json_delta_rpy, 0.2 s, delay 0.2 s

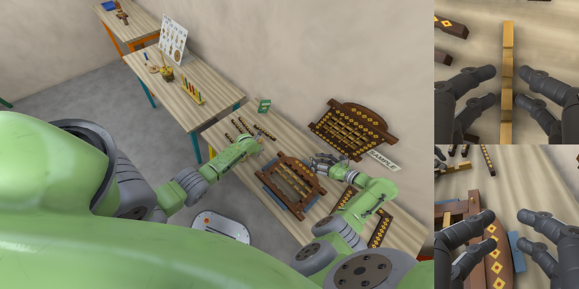R 568 -330 104, 53 62 -58, 76 -65 0, 23, tips 18 -19 147, 18 19 147, -18 19 147, -18 -20 146. L 578 -27 28, 49 -20 -85, -38 -93 0, 23, tips 18 19 147, 18 -19 146, -18 -19 147, -18 19 147. Base. Camera 95 21 835, 46 17 -87, 35 -94 0

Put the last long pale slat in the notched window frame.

{"left": {"position": {"x": 0.5, "y": 0.2, "z": 0.0}, "grip": 0.10, "middle": {"middle_x": 0.0, "middle_y": 6.6, "middle_z": -2.7}, "ring": {"ring_x": 0.0, "ring_y": -6.9, "ring_z": -2.8}}}
